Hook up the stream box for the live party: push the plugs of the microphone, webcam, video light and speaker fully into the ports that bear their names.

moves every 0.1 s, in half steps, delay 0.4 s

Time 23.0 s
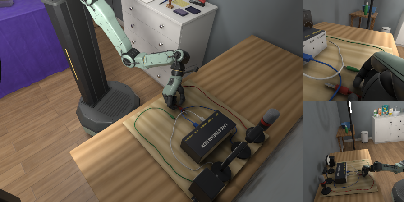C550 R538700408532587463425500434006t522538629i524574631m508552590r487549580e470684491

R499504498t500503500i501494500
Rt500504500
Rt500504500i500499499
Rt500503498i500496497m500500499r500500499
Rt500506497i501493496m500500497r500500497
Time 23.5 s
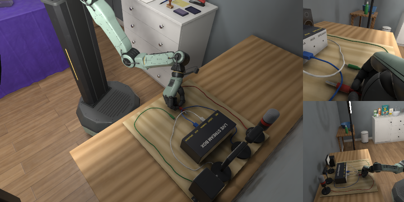C550 R538702408532587463425500434000t522542629i525566631m508552590r487549580e470684491

R500502500t501509496i502490495m500500496r500500496
R510496511t501509496m500500496
R523490522m500500496r500500497
R542480520t500506497i501493496m500500496r500500497
R558472511t500504498i501496498m500500496r500500497
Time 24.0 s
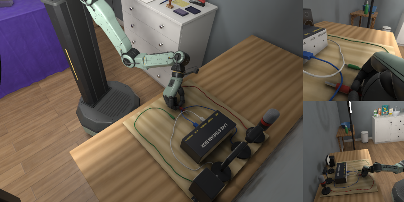C550 R538702408532587463425500434000t523544628i525563631m508552588r487549578e470684491

R572470489500498500500m500500496r500501497
R576474469t500505498i501495497m500500496r500501497
R563484460r500501497
R546496461i501494497m500501497r500501497
R527500472t501507497
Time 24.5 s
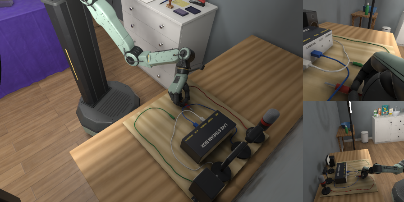C550 R547698411532587463424500434000t522544629i525563631m508552582r487549573e477679491

R514500483499498498500i502492496m500501498r500501498
R508500490i501493496m500501499r500501499
R507500492t500505498i500495497
hold
Rm500500501
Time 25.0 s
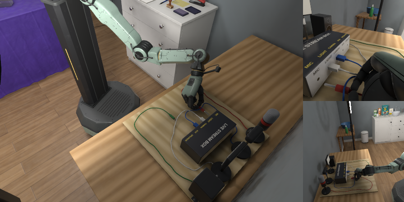C550 R562695403532587464425500434000t522544629i525563631m508553577r487551569e489666485

Rr500500501
hold
R499498498
R501496497500502500500
R503494497500506500500
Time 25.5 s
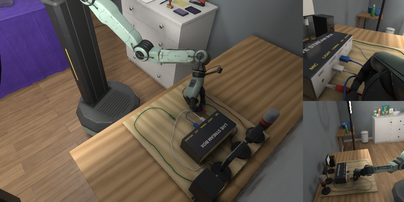C550 R563695401533587463425500433000t522544629i525563631m508554576r487551568e490664484

R504494494500506500500
R504496494500506500500
R506498493499504498500
R506500493497500497500
R502502495497500497500
R501504497497500497500
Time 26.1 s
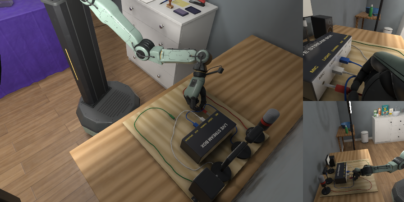C550 R564694400532587462423500436000t522544629i525563631m508554576r487551568e492662483

R504504498494500496500
R505504496494500496500
R509502491
R513498485
R516498482
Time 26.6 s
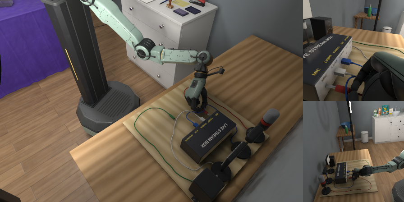C550 R565694398533586460422500437000t522544629i525563631m508554576r487551568e492661482

R518498481i501494497
R518498481t501507497i501493496r500500499
R519498478m500500499
R513498485t502508496i502492495
R507498492t502509496i502491495
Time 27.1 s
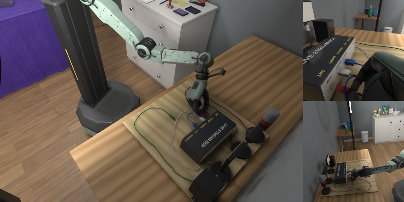C550 R567694396534584458422500437000t522544629i525563631m508554576r487551568e494659481

hold
hold
R503498497
R500498500
R499498503t501506497i500495496m500499503r500499502
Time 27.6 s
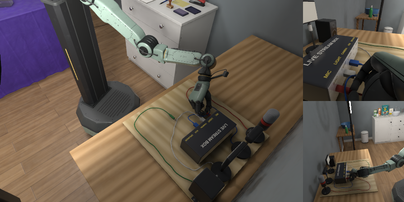C550 R570694393534584458422500437000t522544629i526563631m508554576r487551568e496655480

R497498503t501499499i499505499m500499507r500497507
R495498504t500494500i498511499m500499512r500498508
R494498507t500493500i498512500m500500510r500499507
R488488512i499508501r500500506
R478478519t500498500i499504501m500500503
